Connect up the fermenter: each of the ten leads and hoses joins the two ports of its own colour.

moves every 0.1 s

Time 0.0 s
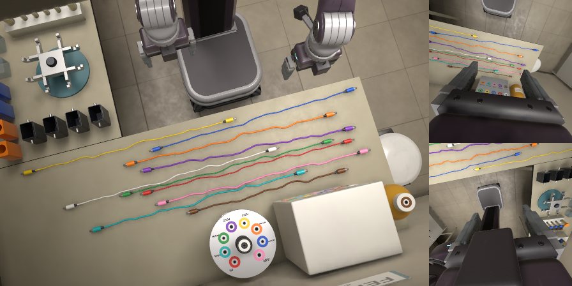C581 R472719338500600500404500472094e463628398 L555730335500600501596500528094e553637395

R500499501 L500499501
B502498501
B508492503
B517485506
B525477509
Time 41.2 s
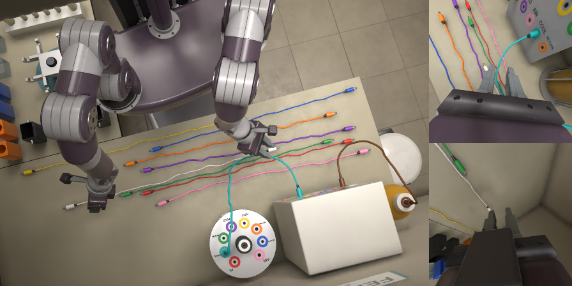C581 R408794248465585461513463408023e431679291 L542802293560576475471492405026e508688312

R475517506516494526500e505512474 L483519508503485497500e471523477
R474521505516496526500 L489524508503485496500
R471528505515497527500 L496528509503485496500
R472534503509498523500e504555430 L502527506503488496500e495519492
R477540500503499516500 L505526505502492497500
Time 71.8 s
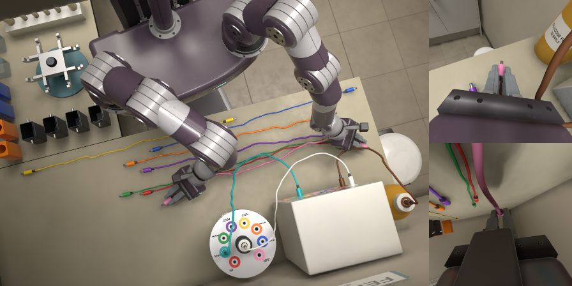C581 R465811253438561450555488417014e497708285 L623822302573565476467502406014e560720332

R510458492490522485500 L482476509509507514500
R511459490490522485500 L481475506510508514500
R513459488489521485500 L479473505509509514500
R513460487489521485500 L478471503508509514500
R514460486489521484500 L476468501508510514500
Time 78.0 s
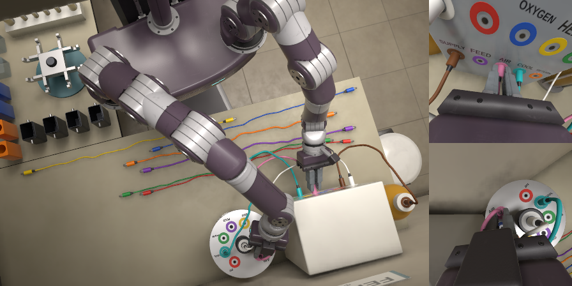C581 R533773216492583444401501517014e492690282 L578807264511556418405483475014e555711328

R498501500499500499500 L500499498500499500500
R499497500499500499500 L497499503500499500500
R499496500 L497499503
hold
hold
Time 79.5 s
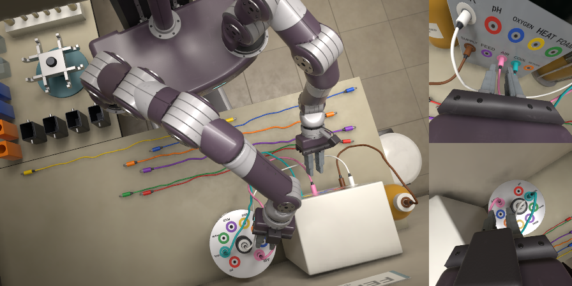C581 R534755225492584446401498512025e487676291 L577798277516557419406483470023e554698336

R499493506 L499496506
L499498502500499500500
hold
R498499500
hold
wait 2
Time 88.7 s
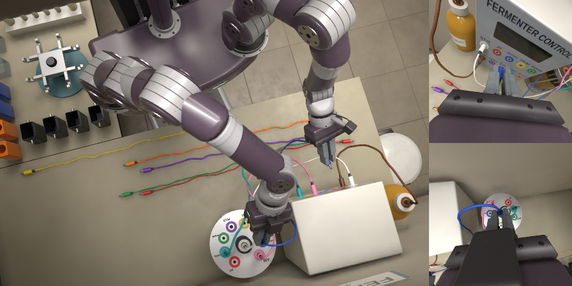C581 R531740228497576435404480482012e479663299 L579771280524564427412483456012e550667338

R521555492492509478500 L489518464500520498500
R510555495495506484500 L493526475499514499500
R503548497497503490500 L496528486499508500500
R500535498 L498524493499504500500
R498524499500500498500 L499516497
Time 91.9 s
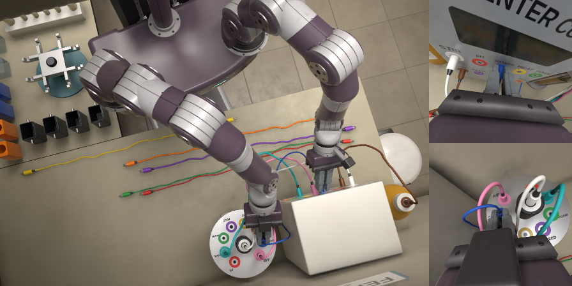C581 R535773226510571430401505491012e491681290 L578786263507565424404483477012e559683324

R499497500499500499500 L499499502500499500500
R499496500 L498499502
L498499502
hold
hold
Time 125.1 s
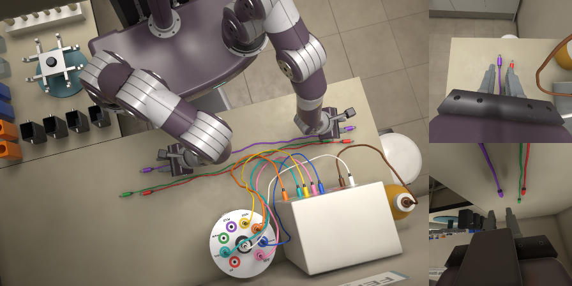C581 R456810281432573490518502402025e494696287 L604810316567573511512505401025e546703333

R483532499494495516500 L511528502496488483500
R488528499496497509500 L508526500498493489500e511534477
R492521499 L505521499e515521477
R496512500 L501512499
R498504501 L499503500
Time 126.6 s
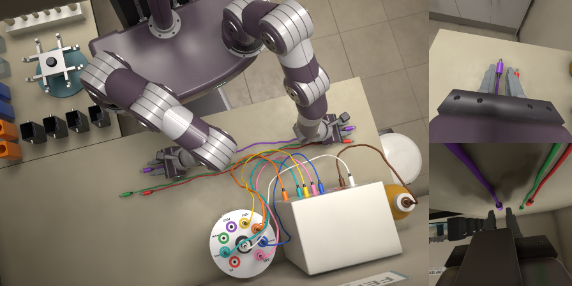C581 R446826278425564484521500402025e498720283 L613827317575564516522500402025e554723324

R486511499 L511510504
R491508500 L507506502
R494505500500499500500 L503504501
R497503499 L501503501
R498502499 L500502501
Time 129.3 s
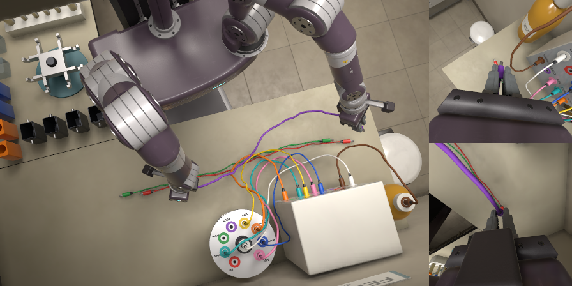C581 R476779259492599488488487402014e465660288 L605781308537588470447493415014e548677348

R543454468496509472500 L461476453490527507500
R543454469496509472500 L459492448488526505500e488513500
R544454468497509472500e487493507 L462511446484525503500e499525493
R547457467497509472500e488494504 L469525449482524502500e509537488
R547471468497509473500e495497501 L480535460480522500500e521544485
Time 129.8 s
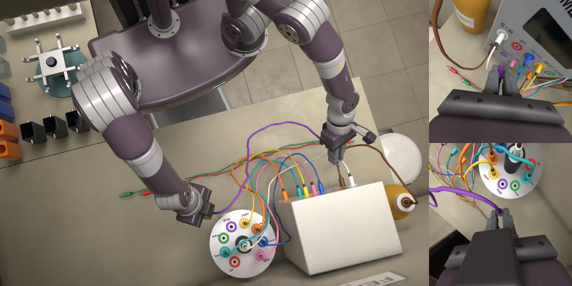C581 R499756244536591480468493406014e454652294 L587785282511578439418473450014e544685347

R546486468497508473500 L489541470479520498500
R535509476498506478500 L499542481481515497500
R521527485498505484500 L504542489485510497500
R508531493498504491500 L505534494491505498500
R502524497 L504524498e526517485
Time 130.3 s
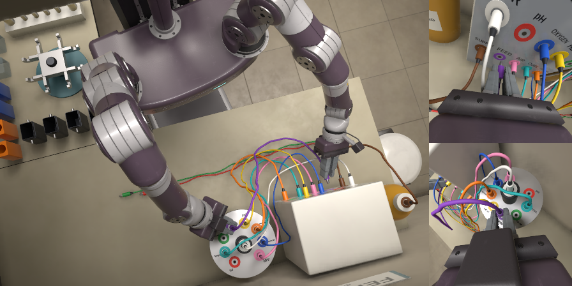C581 R512765234558577474458501409014e459661283 L587805274499560420409466475014e557710341

R499513500 L501512500499500499500e522503486
L500505501
R499500501
hold
hold
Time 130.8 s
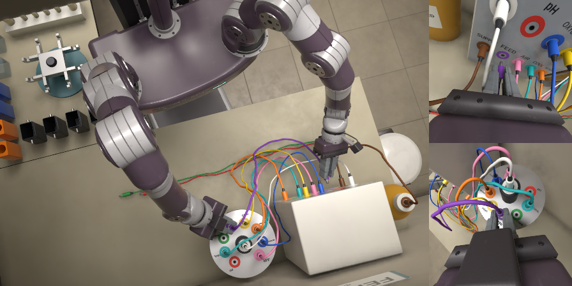C581 R512767235558577473458500409014e460663281 L587807274499560420409466475014e562710338

hold
hold
hold
hold
hold
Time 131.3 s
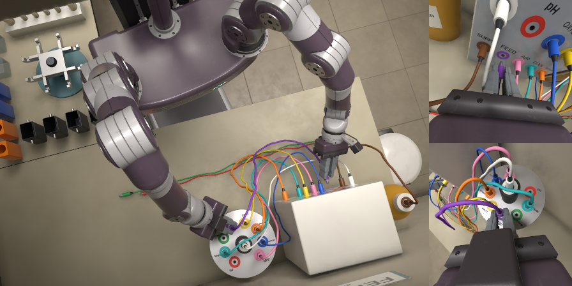C581 R512767234558577473458500409014e460664281 L588807274499560420409466475014e562710338

hold
hold
hold
hold
R499502501499500499500 L499500496500502500500
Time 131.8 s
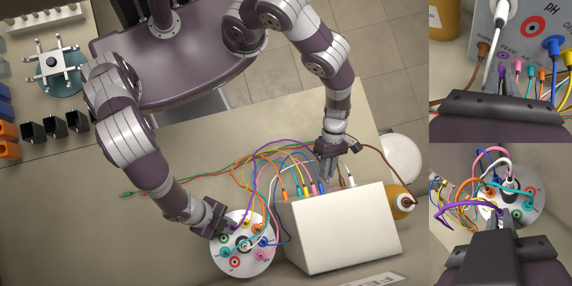C581 R512767234558577473458500409014e460664281 L588807274499560420409466475014e562710338

R499505501499500498500 L500500493501504500500
R499505500 L501500492
R499504500 L501499493500501500500
R498504501 L500498494
R498506501 L501498494
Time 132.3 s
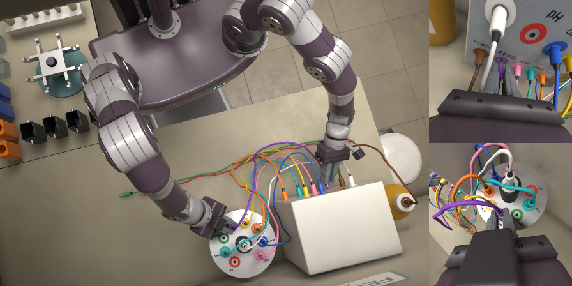C581 R512770234559576473458500409014e461665279 L588808269496561421409466478014e564711336

R499507501 L501499493
R499507501 L501499493
R500505501 L500499495
hold
hold
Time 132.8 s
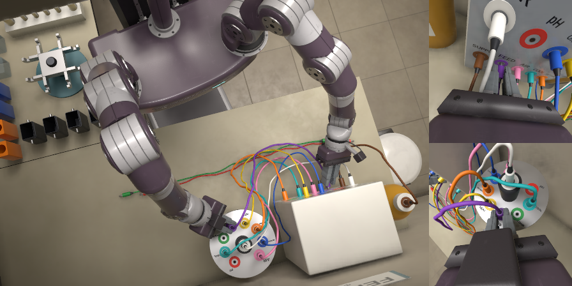C581 R512772234560575472458500409014e462667277 L589808268497561421409466478014e564712334

hold
hold
hold
R499506500 L502499494499500499500
R498509500502500501500 L503499491498500499500
R498514500503500502500 L505498486498500498500
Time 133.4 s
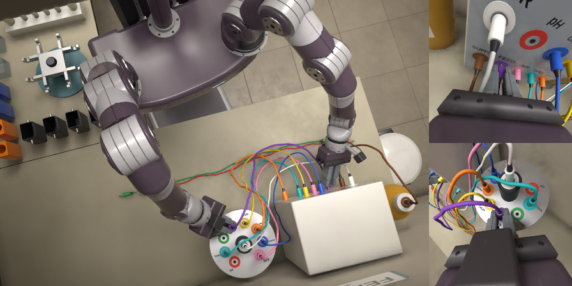C581 R512773234560575472458500409014e462668277 L589808267496560420408466478014e564712334

R498519500504500504500 L507498482497499498500
R497521500504500505500 L508498480
R497523500505500505500 L510498478496499498500
hold
R497520500505500505500 L509498480497498497500
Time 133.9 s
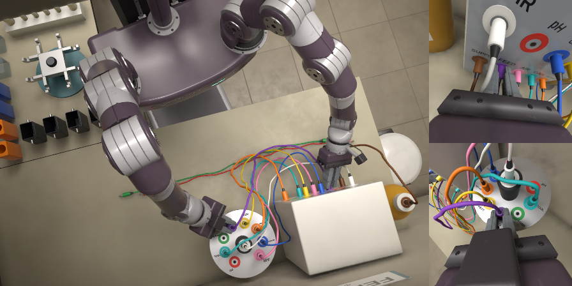C581 R512774234560575473458501409014e462670275 L589808266496560420408466480014e565714333

hold
hold
R498513500502500503500 L505498488499499499500
R499506500501500501500 L502499494500499500500
R499501500500500501500 L500500498500499500500
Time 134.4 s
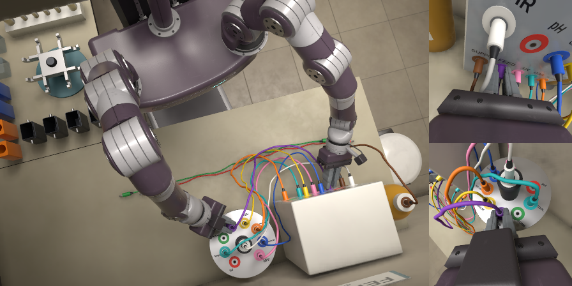C581 R512774234560575473458501409014e462669276 L589808266496560420408466479014e564713333

R499498500499500500500 L498500502501499501500
R499497500 L498500502
L497500502
hold
hold
hold
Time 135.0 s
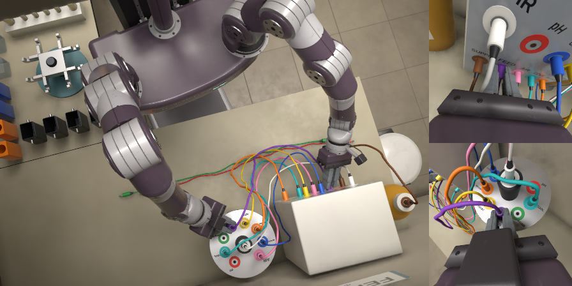C581 R512774234560576473458500409014e462668277 L589808266497560420409466478014e564712333

R499498500499500500510 L498500501500501500510
R498499501500500500506 L499499502500501500506
R492496504 L500493507
R485492508 L499487515
R473485514501500503500 L496477524501498500500
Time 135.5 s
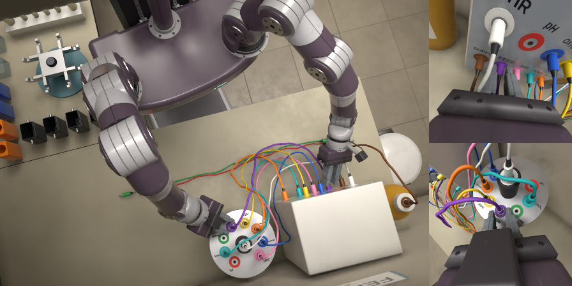C581 R509772236560576473458500409022e460666278 L589805269496560420409466478020e564710336

R464483520502499507500 L493468530501494500505
R459487525504497515503 L491463531502487502500
R459493528506496521500 L490463530502480506500
R465500523506496522500e496489514 L491470523502480508500e484459508
R470505520505496520500 L493477518502482509500
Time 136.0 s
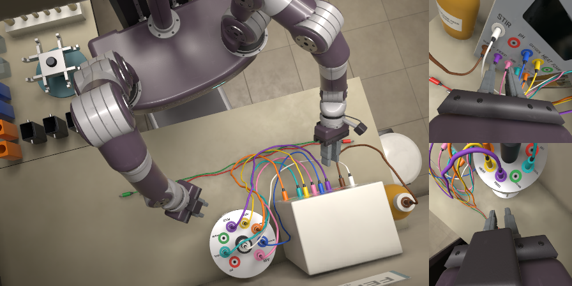C581 R490767248539590482463497407020e453655289 L585788284512563423419461455025e553689345

R473508518504496519500e502496505 L494480516502483509500e487470505
R473511519504495519500e505500504 L491477520502482507500e480469509
R470514520504495519500e504500501 L488472525503480505500e476463511
R466518520504494521500e505503498 L483471533506479505500e470459514
R463523517504493523500e516513488 L478473542509478505500e468457516
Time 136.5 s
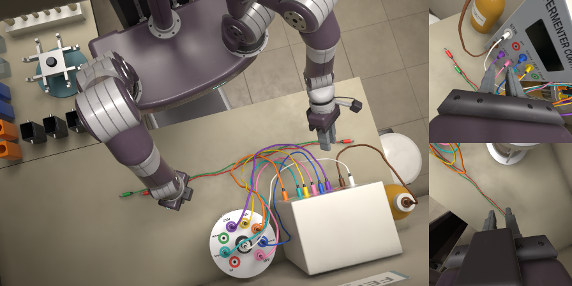C581 R475774258507599491473493404023e455655290 L581775296529570435444457429025e542671350

R462528513504492525500 L476490546511477506500e477466508
R462530509503491526500 L479518544513477507500
R463532506503490526500 L493541534513477505500e520511466
R465532503503489525500 L514549521513478500500e541528443
R466534501502488525500 L531551510513481493500
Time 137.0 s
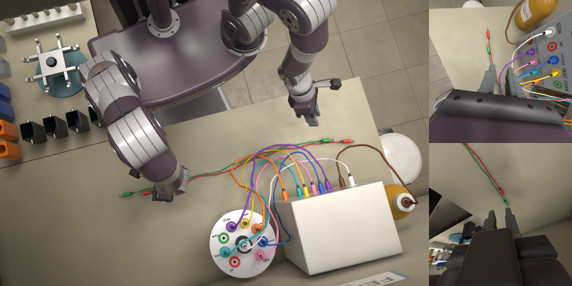C581 R455790262464593495493492401023e467669279 L576785315545583466481472406025e544668340

R467535500502488524500 L537546499511487484500
R468534500501487524500 L529541493510492479500
R469536499501485524500 L517543490512497477500
R474537497501486520500 L505544488511497480500
R479538497501488516500 L496544488508495487500
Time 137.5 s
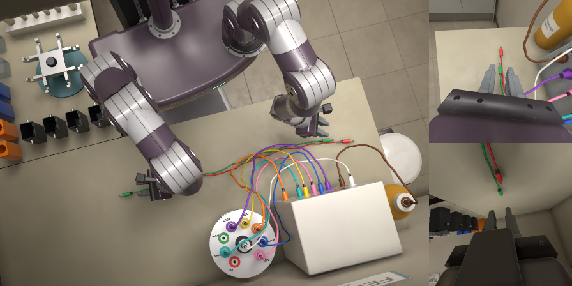C581 R440809261432572485519497402023e480699269 L589809311573568489489496401025e548700313

R485534497500492511500 L492538489504494494500
R490527499 L492529492
R495517500499498501500 L494517495
R498508501 L497507498
hold
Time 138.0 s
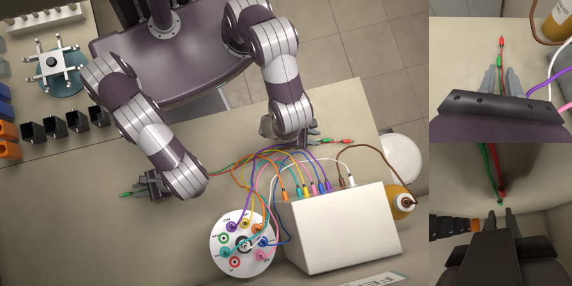C581 R436821260426564480526500403023e483715267 L586822307577564496494500400025e543716305

hold
hold
hold
hold
R493503499 L511503501
R488506498500501500500 L521507501
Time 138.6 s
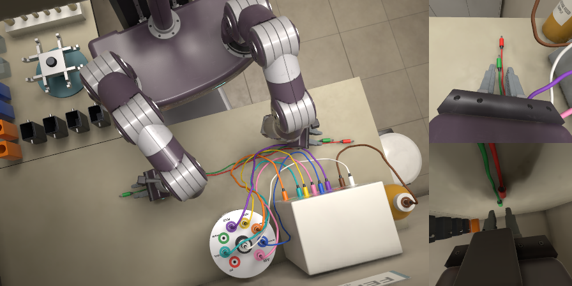C581 R434822259426565480526500403023e482716267 L589823307577564496494500400025e544716306

R486508497 L522511500500499500500
R487507497501501501500 L518512500
R487508498 L513509500
R489507498 L507504501
R491507499 L503501504
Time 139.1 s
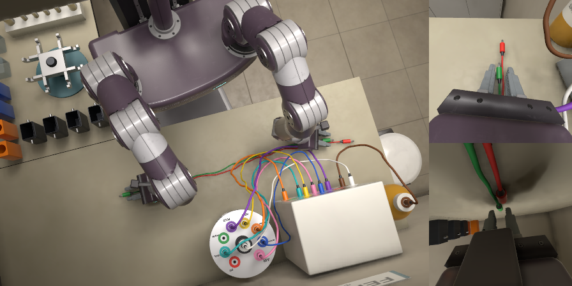C581 R428826257425564481525501403023e476720262 L597828307576564496495500400025e552721308

R492506500 L501499506
R494504499 L500499509
R496503499 L500499511
R498503500 L500499510
R498502501 L499500507
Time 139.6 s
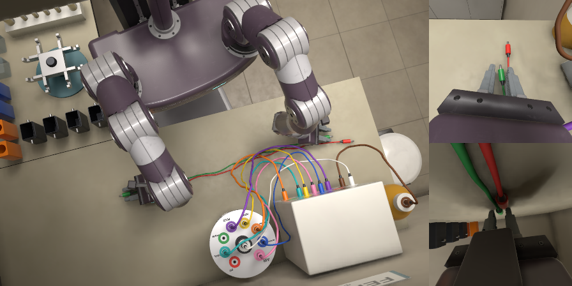C581 R426829257425564481525501403023e474723261 L597828311576564496495500400025e554721310

R498502501 L499501504
L499503502
R499501500 L500503501
R499501500 L500502501
L500502501
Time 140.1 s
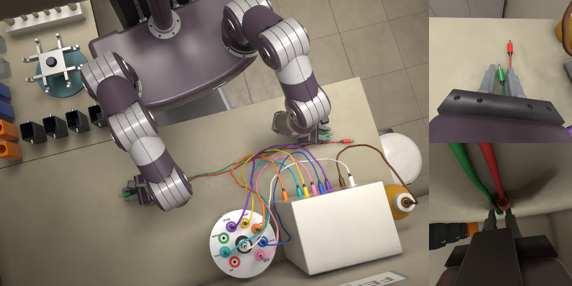C581 R425829257425564481525501403023e473724261 L597829312576564496495500400025e554723310

R499502500 L499502500
hold
R499502500500500499500
hold
R499502500500500499477 L500499500500500500475
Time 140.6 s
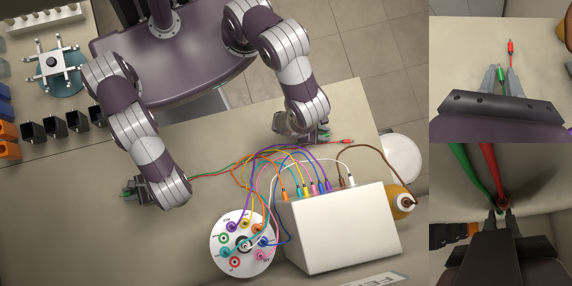C581 R425829257425564481525500403023e473724261 L597830312576564496495500400025e554724310

hold
hold
L499499501
hold
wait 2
L499499501500500500510
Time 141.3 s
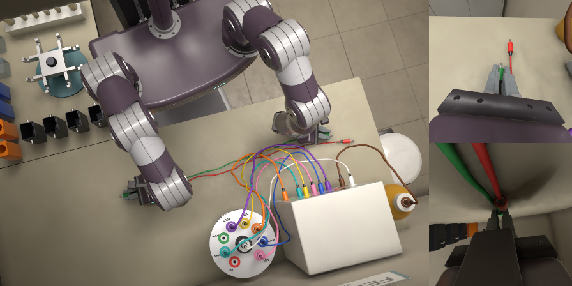C581 R425829256426564480525499403012e473724261 L597830312576564496495500400012e554724310

L499498501500500500505
hold
hold
L497499500
L494499500
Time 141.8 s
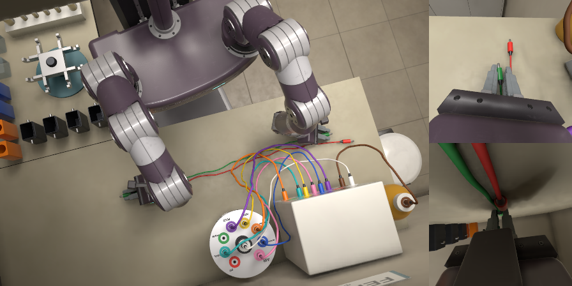C581 R425829256426564480525499403012e473724261 L596830312576565496495500400017e554723310

L494500501
L496501501
L497502501
hold
hold
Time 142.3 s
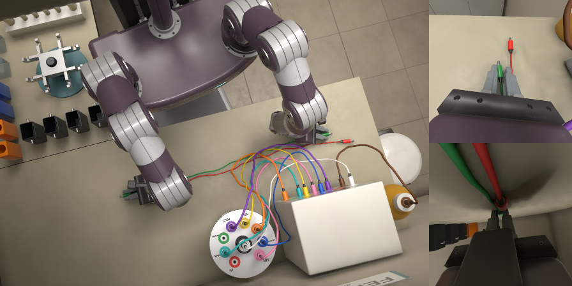C581 R425829256426564480525499403012e473724261 L595830312577564496495500400017e553724309

L498501500500500501483
hold
hold
hold
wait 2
R499491503 L498492500
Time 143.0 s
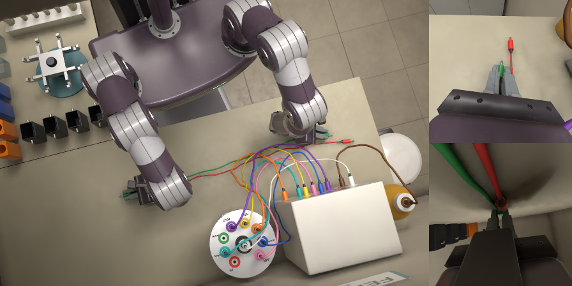C581 R425829256426564480525500403012e473724261 L595830312577564497495500400012e553724309

R502479503501501498500 L496480500499501501500
R509463501500503493500 L493465500499505501500
R515453499499505488500 L489455499498510503500
R525449495498507481500 L484451496497512509500
R535449490498509476500 L478449493497512515500
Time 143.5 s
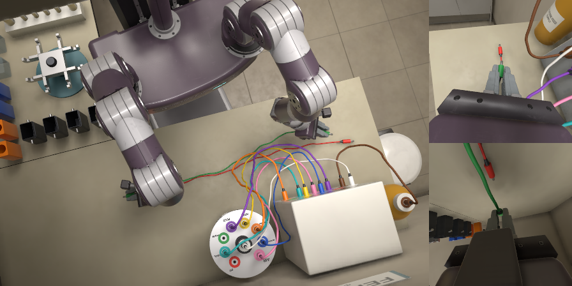C581 R434808255440579484517493402012e470698264 L589810310568571484481495402012e552703314

R542451486498510474500 L474449490496514516500
R547453483498510472500 L470448487495517513500
R549455481497510472500 L468450484495520507500
R550455479497510472500 L468452480494523503500
R551454478497510472500e487477516 L469456474493524499500e475467532
